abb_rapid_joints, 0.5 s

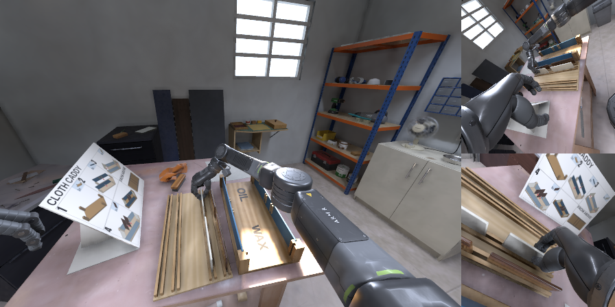R joints 87 20 -87 37 123 -72 -71, 632 -127 65, 1 4 -100, 14 99 4, 1, tips 15 39 124, 23 55 125, 6 55 125, -10 41 57, -21 40 52. L joints 57 65 -15 118 109 -86 -11, 369 242 274, 10 -19 -98, -46 86 -21, 54, tips 15 -12 124, 24 -81 125, 6 -81 125, -10 -40 66, -21 -39 60. Torso joints 298. Base. Head -23 24. Camera 97 -34 540, 82 -35 -44, -39 -92 2
T_ROB_R: MoveAbsJ [87.3,19.7,-87.2,37.5,123.3,-71.5,-71.2], vmax, fine, tool0;
T_ROB_R: g_MoveTo 1.1;
T_ROB_R: Set_thumb [14.9,38.8,124.2];
T_ROB_R: Set_index [23.3,54.9,125.4];
T_ROB_R: Set_middle [5.7,55.0,125.1];
T_ROB_R: Set_ring [-9.5,41.2,57.4];
T_ROB_R: Set_little [-21.3,40.1,51.7];
T_ROB_L: MoveAbsJ [57.2,64.6,-14.9,117.8,109.1,-86.2,-11.2], vmax, fine, tool0;
T_ROB_L: g_MoveTo 53.9;
T_ROB_L: Set_thumb [15.1,-12.2,124.0];
T_ROB_L: Set_index [23.7,-81.4,125.1];
T_ROB_L: Set_middle [5.9,-80.8,124.8];
T_ROB_L: Set_ring [-9.7,-40.4,66.1];
T_ROB_L: Set_little [-21.5,-38.9,59.8];
Set_torso [298.1];
Set_base [0.0,0.0,0.0];
Set_head [-22.7,24.4];

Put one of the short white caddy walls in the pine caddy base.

T_ROB_R: MoveAbsJ [95.3,25.1,-90.0,44.3,123.4,-69.7,-57.5], vmax, fine, tool0;
T_ROB_R: g_MoveTo 0.1;
T_ROB_R: Set_thumb [17.2,55.6,117.6];
T_ROB_R: Set_index [21.7,47.0,122.5];
T_ROB_R: Set_middle [5.4,48.1,121.6];
T_ROB_R: Set_ring [-10.5,42.0,56.6];
T_ROB_R: Set_little [-21.4,41.3,51.1];
T_ROB_L: MoveAbsJ [57.2,64.6,-15.0,117.8,109.1,-86.2,-11.1], vmax, fine, tool0;
T_ROB_L: g_MoveTo 54.4;
T_ROB_L: Set_thumb [15.2,-11.9,124.0];
T_ROB_L: Set_index [23.6,-81.6,125.1];
T_ROB_L: Set_middle [5.8,-81.0,124.8];
T_ROB_L: Set_ring [-9.7,-40.5,66.2];
T_ROB_L: Set_little [-21.3,-38.9,59.8];
